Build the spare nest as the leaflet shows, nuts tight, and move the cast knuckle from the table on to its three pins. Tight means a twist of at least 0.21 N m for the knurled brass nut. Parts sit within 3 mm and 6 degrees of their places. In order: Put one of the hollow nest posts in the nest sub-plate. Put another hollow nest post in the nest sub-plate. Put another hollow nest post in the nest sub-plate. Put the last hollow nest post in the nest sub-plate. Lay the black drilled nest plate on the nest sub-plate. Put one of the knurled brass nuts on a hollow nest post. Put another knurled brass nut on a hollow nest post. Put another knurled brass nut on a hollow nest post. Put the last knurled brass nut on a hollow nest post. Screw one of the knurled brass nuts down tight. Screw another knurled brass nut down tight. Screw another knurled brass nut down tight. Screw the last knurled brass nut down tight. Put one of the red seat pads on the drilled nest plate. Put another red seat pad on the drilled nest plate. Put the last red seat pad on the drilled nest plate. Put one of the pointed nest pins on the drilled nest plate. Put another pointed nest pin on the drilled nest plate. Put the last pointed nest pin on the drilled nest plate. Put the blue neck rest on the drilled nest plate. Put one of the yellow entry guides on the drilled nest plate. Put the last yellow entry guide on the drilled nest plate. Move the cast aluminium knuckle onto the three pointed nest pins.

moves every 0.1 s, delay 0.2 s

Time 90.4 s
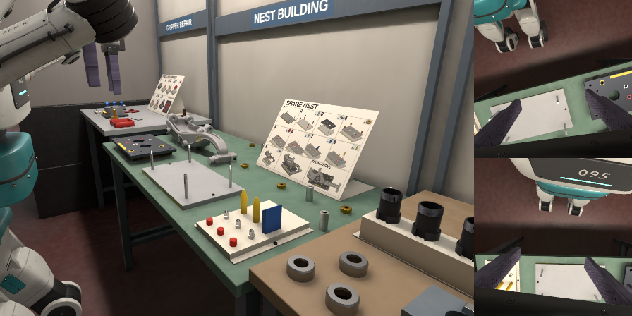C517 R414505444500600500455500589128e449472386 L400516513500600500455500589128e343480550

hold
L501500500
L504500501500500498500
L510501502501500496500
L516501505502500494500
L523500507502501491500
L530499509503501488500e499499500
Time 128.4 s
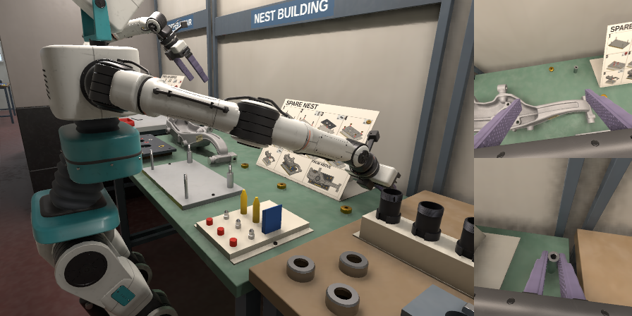C517 R619585463567560544555500416021e511521400 L462509583552579534555500416128e358467586

R487473497500498500500
R472467494500496500500
R459469493500493500500
R452471493500491501500
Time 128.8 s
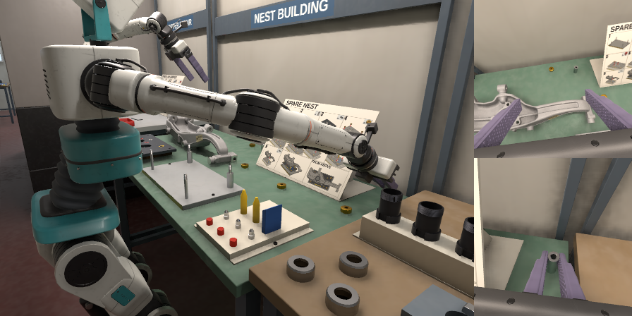C517 R613577461566560546557499418020e509514390 L462509583552579534555500416128e358467586

R450472495501490501500
R449474498501490500500
R448476500500489500500
R446479503500488501500
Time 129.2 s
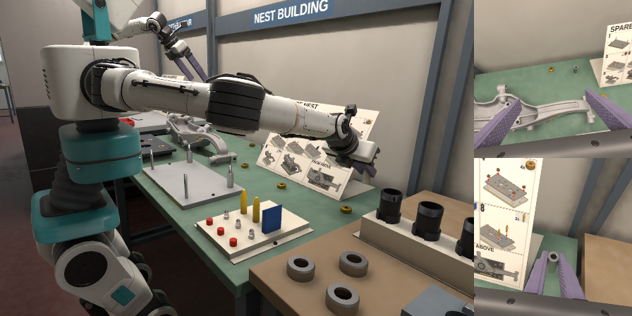C517 R589563458558560555569499427020e499508371 L462509583552579534555500416128e358467586

R446481506500487501500
R445483509500486500500
R444486512500485500500
R444490516501484501500
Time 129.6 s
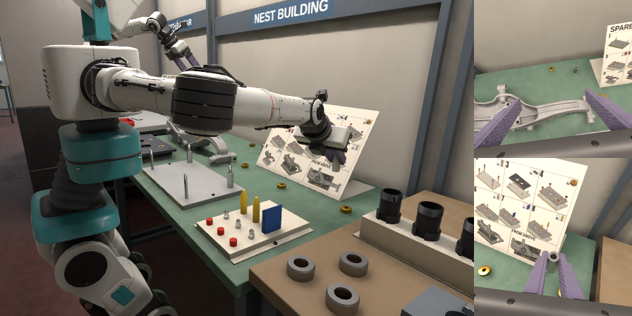C517 R569556460549560563580499439020e488505360 L462509583552579534555500416128e358467586

R444493519501483501500
R444496522500482500500
R445497524500482500500
R446499526500481500500
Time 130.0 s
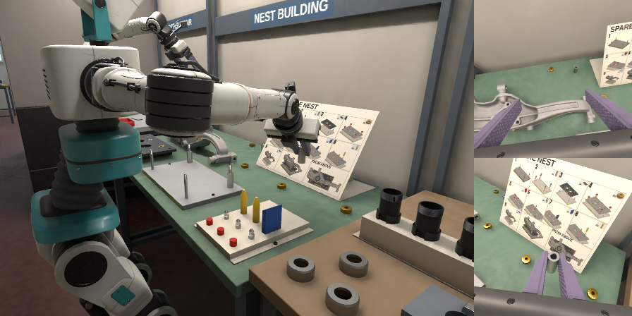C517 R545553467532560573592500460020e482505355 L462509583552579534555500416128e358467586

R446500527500481501500
R447501528500481501500
R448501528501481500500
R448502528501481500500
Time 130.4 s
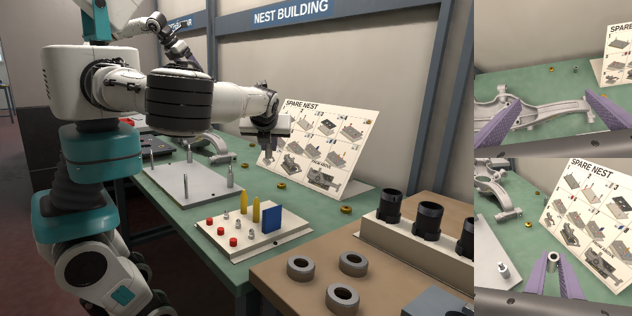C517 R522553479511561579599500486020e484505357 L462509583552579534555500416128e358467586

R449502528500481500500e520500518 Le499500500
R449502528500481500500e523499521
R449500528500482500500e524500524
R448501526500482501500e526499529
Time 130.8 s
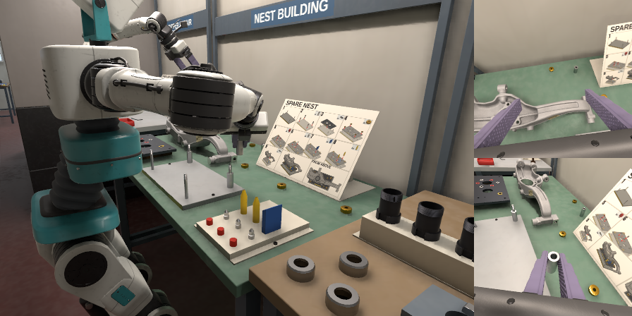C517 R499554491488560579599499515020e493505364 L462509583552579534555500416128e358467586

R449500526500483501500e525500533
R450500526500484500500e525502535
R449500525500484500500e525500540
R449499524501484500500
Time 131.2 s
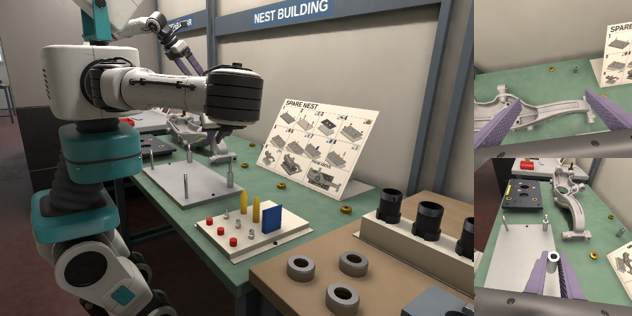C517 R476555502468561573592500540020e504505379 L462509583552579534555500416128e358466586

R449499524501485500500
R449499523500486500500
R449500522500487501500
R449501522501487501500
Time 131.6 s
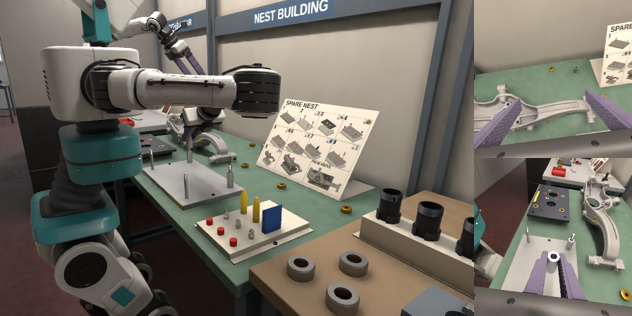C517 R454555513452561563580500560020e513505400 L462509583552579534555500416128e358467586

R449503522501487500500
R450504522500488500500e499500560
R452505521500489500500e495499557
R463509515501492500500
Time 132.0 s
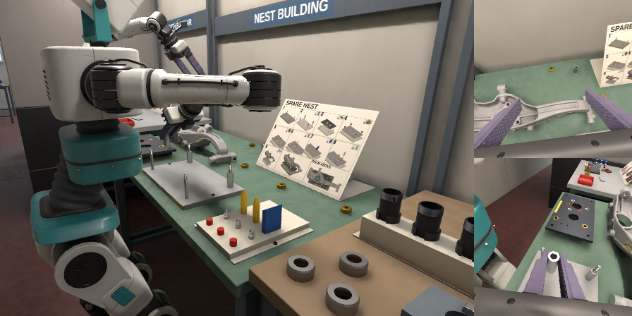C517 R431556522440561553567500575020e515506426 L462509583552579534555501416128e358466586

R476512510501495500500
R489507505
R498502501500499500500
hold
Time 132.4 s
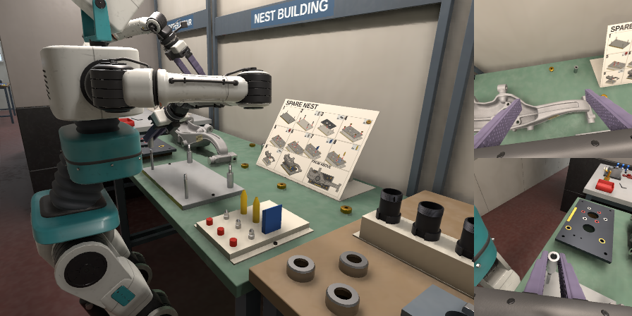C517 R419560527436560548560500580020e512508440 L462509583552579534555500416128e358467586

R501500500
hold
R500502500
R501505499
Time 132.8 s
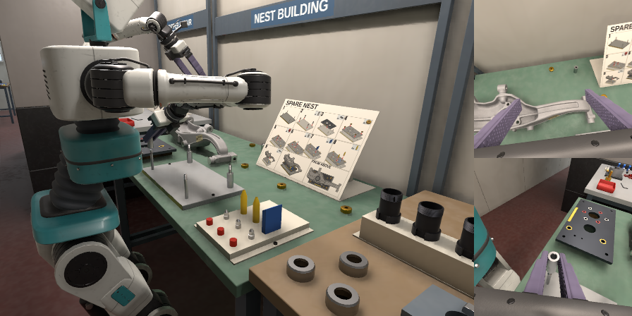C517 R420560527436560547559500581020e512508440 L462509583552579534555500416128e358467586

R501506499
R501506500
R501506500
R500506500
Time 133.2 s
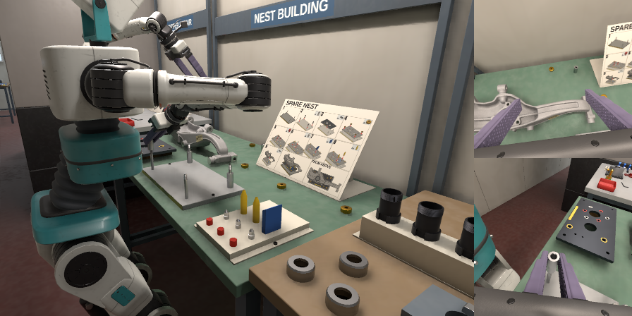C517 R420562527436560547559500581020e512510439 L462509583552579534555500416128e358467586

R500504500
hold
hold
R500513500
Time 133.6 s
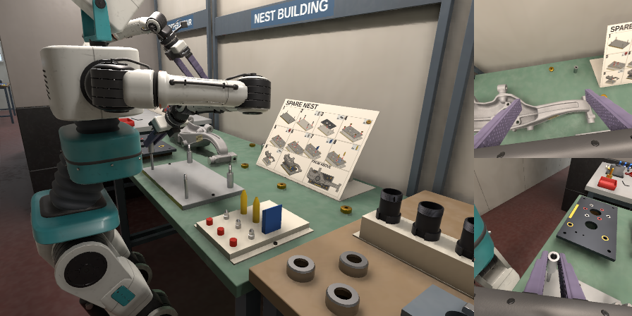C517 R420564527436560547559500581020e512511439 L462509583552579534555500416128e358467586

R500527500
R500534500
R500533500
R500526500
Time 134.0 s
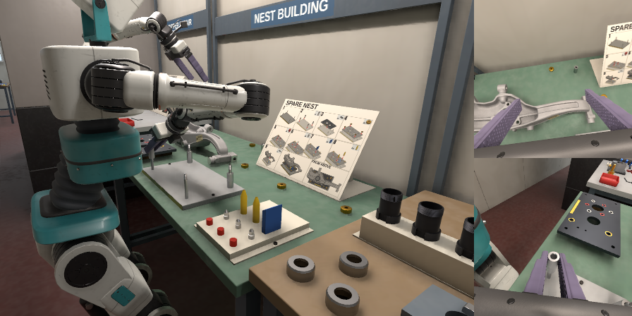C517 R420574527436560547559500581020e511517440 L462509583552579534555500416128e358467586

R501517500
R501509500
hold
hold
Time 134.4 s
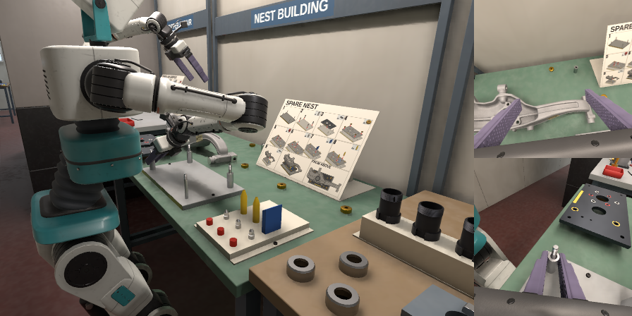C517 R420581527436560547559500581020e510522440 L462509583552579534555500416128e358467586

R500500500500500500500
hold
hold
hold
R500500500500500500529
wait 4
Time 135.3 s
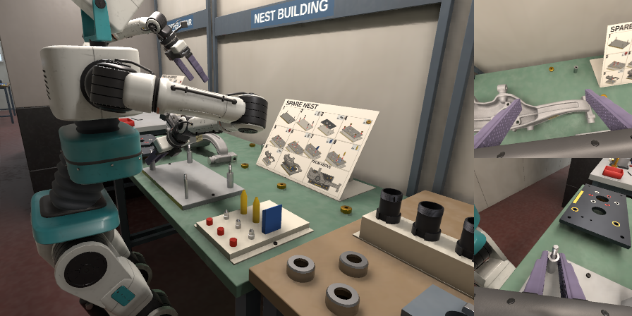C517 R420581527435560547559500581029e510522440 L462509583552579534555500416128e358467586

hold
L501500500500500500460
R506491495 L512500501500501500460
R514480490499501500500 L528500503500502500460
R516468489499502500500 L542500504500503500500
